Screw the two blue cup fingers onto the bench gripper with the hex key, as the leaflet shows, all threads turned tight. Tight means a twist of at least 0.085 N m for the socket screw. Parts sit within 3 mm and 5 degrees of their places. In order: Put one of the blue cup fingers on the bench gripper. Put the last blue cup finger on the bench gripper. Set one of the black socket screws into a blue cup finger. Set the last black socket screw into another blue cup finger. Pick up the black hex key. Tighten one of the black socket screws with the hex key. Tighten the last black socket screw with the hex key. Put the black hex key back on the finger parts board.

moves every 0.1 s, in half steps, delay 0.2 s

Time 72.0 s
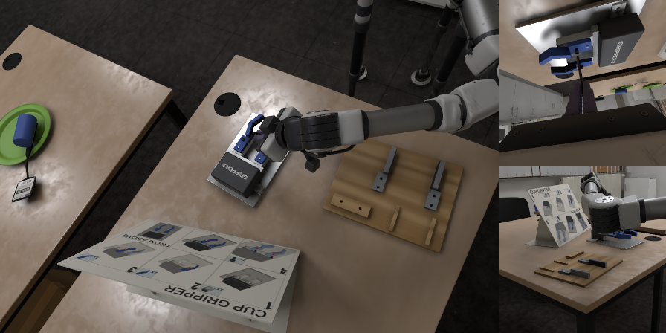C565 R466673340440570538447500415005e587649341

hold
hold
R507504495
R513508491
R508510494
R498508501
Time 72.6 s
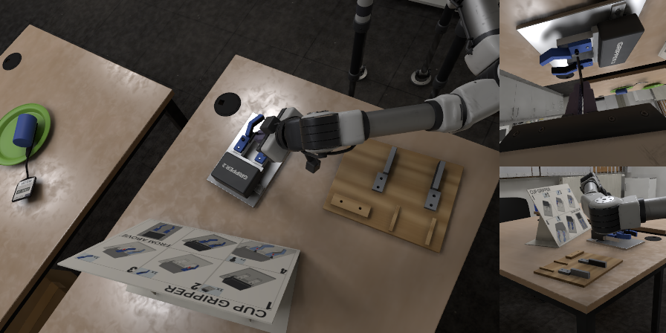C565 R467673340441571538446500416005e587648341

R492506506
R493506505
R497508502
R500508500
R500508500
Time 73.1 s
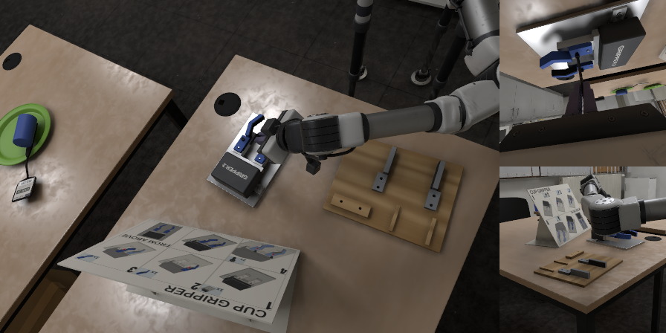C565 R466675340441571538446500416005e587649341

hold
hold
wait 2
R498502501500520500500
R500502500500542500500
R500504500499558498500e420502498
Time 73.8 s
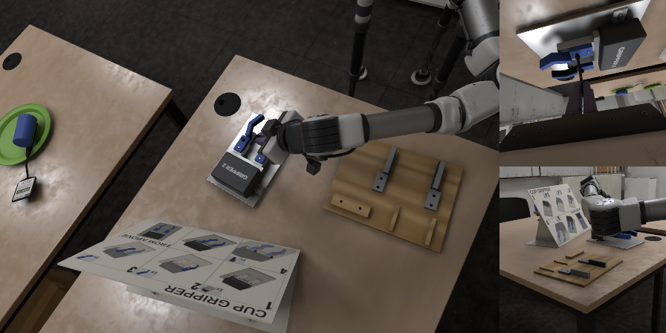C565 R467675340441571539445500416005e588650341

R500504500499564498500
R500504500500568500500
R500504500500568500500
R500504500500566500500
R501504502499562498500
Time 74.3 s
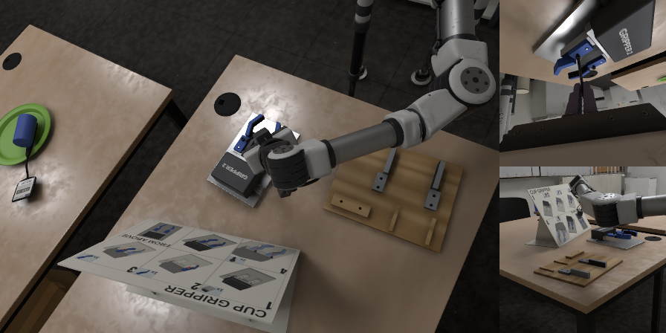C565 R467675340470570565410501457005e567648341

R501504502500546500500
R501504502500530500529e454476518
R501504502500514500500
hold
hold
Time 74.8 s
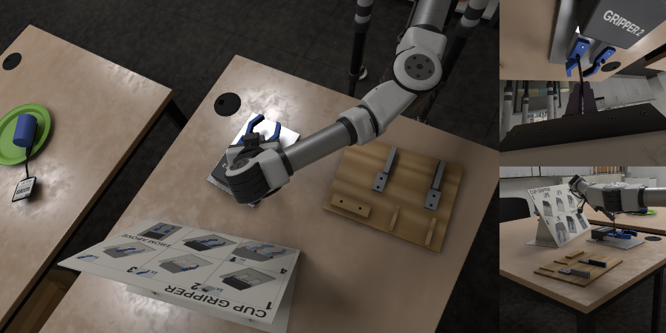C565 R467675340499570571400501497005e545641346

R500502500
hold
hold
hold
R500486486
R500472473497498500500
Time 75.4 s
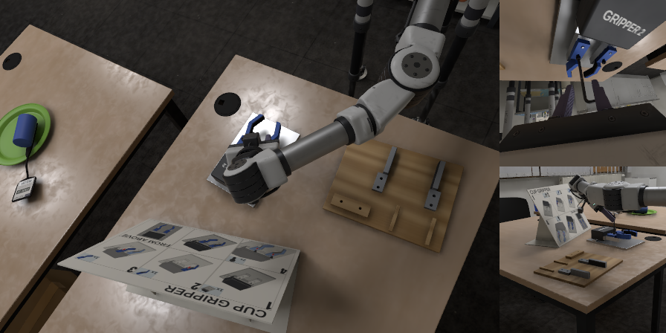C565 R467676340499570571400501498034e544641346

R500460468489486498500
R500460473479470498500
R499468488467454494500
R501480504460442489500
R499484516456432482500
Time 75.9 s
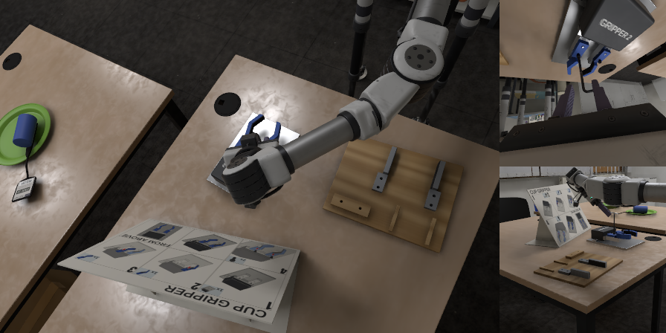C565 R467669334493576565401502487034e546635345

R499484516454426476500
R499484516456424470500
R500484517462424463500
R499488516469430463500
R498496511477444467500
